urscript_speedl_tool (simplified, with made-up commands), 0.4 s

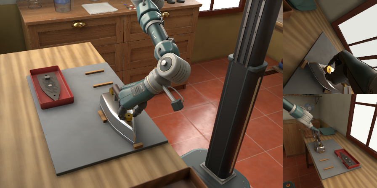R -10 575 736, -12 93 35, -95 0 -32, 12, tips 12 28 124, 17 65 126, 7 45 63, -10 43 56, -22 42 51. Base. Camera 669, 3 55 83, 100 -5 0

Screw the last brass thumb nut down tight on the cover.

speedl(in_tool([0.000, 0.000, 0.000, 0.00, 0.00, 0.00]), a=5)
rq_move(193)
set_thumb([0.005, -0.016, 0.000])
set_index([-0.005, 0.022, 0.001])
set_middle([-0.002, -0.005, 0.019])
set_ring([0.000, -0.006, 0.010])
set_little([-0.001, -0.003, 0.011])
set_base([0.000, 0.000, 0.000])
